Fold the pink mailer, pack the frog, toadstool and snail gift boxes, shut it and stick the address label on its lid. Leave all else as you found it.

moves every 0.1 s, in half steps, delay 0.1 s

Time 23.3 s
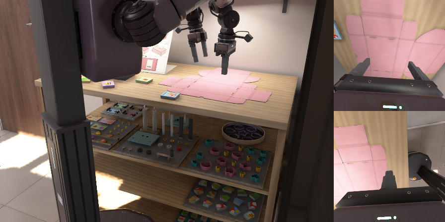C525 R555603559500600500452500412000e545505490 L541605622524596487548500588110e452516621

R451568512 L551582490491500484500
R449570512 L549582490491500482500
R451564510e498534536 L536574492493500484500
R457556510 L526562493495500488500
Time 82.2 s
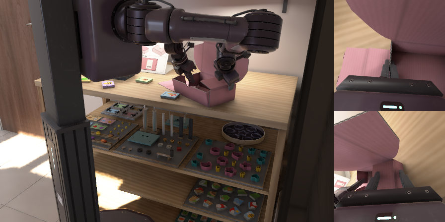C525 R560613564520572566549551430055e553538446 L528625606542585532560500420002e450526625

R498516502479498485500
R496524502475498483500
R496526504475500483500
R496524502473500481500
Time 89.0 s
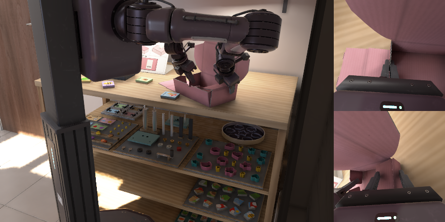C525 R561618564520573565551549429055e554541448 L529626606543584532559500419002e450526625

R496518500494500500500
R496520500492500498500
R496522500490500496500
R498528496486500493500
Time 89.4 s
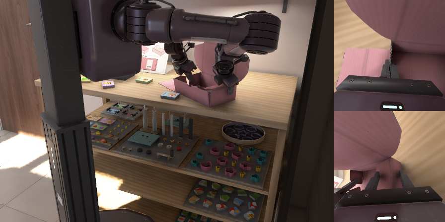C525 R561619565522574564551547428055e554541450 L529626606543585532559500419002e450526625

R502534490482500491500
R505536486477500487500
R507538484473502487500e510492549
R507542484476502491500e510496541
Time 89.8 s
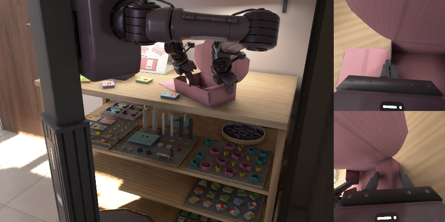C525 R561618565527576559554538425056e555539454 L529626606543585531559500419002e450526625

Re505502530
hold
hold
hold
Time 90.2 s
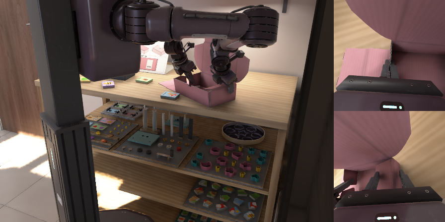C525 R561618565528577558555537425056e555539455 L529626606544584532559500419002e450526625

hold
hold
R505532488488502497500 L498500500498498502516
R502522492490502498500
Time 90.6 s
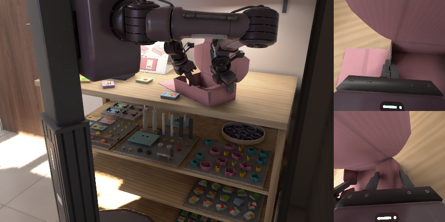C525 R561618565527577558555537425056e555539454 L529626606544584532559500419002e450526625

R502520492490500498500
L498498498
L494484496
L490464492
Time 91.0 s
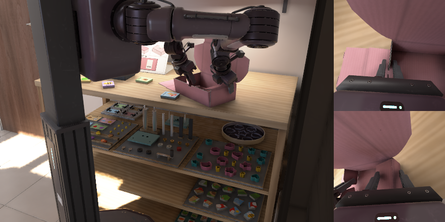C525 R561618565527577558555537425055e555539454 L528624606543585531559500420018e450526625

L485442487500498500500
L479428485498494500540
L481442487494486500540
L487466489490478500540
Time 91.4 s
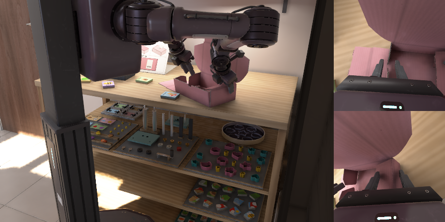C525 R561618565528577558556536425055e555539455 L524611603542585532564498423046e446519625

L490482492488472499540
L490490492486468499540e514494491
L490494492486466499535
L492494492486468499500
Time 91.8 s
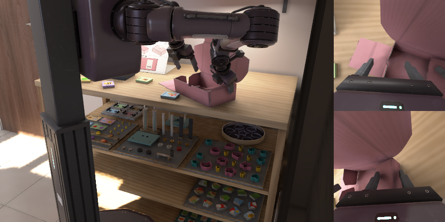C525 R561618565527577558555536425055e555539455 L522608601535588532580490441104e448518624

L490494492486468499500
L490496494486466497500e508490492
R502520492 L492496492486468497500e509478488
L492494492486468499500e506486492
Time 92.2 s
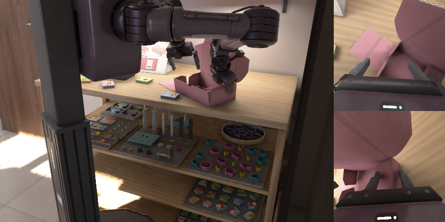C525 R561618565527577558555536425055e555539455 L520607600528591530592483464110e449516623

L490496492486468499500e504498496
L490498494486468497500e502494496
L492498494486468497500e502486494
L492498494486468499500e502492496
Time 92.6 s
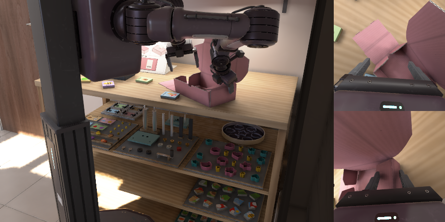C525 R561618565528577557555536425055e555539455 L518606598523594526597479490110e449514622

L494500494486468499500e500506502
L494500494486468497500
L492502494486466499500e498496500
L492502494486466499500e500484494
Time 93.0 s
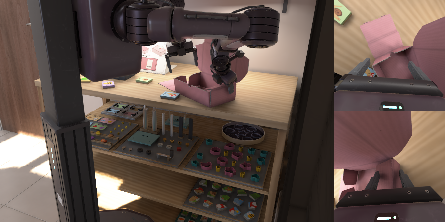C525 R561618565528577557555536425055e555539455 L516607597517596521596479518110e449514622

L494500494486468497500e496494500
L496500492486468497500
L494502494486468499500
L494504494486470499500
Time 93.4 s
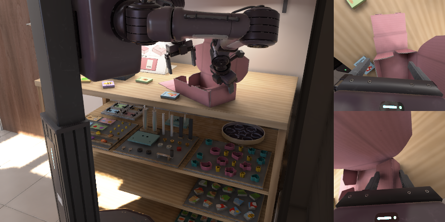C525 R561618565528577557555536425055e555539455 L515607595514598514588481544110e448514623

L496516494488474497500
L498528498492482498500
L502536502496490500500
L508540504
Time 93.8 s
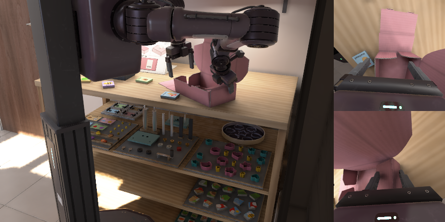C525 R561618565528577557555536425055e555539455 L515612595513599510580483558110e447519624

R502520492494502500500 L514528509
L517512513
L515508511
L512508507
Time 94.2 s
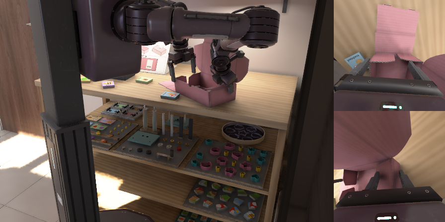C525 R561618565527577558555537425055e555539455 L518617597513599510580484558110e450521624

L506508504
L504508502
hold
L500502500
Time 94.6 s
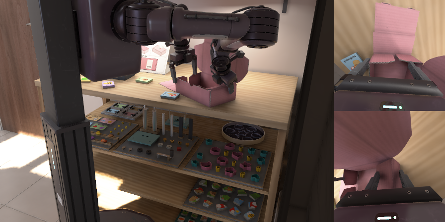C525 R561618565528577558555537425055e555539455 L519618598513599510580483558110e451522624

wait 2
L500500504
L500500506e498494500
R500514494492502500500 L500502506
R500512492492502502500 L500504504500502500500
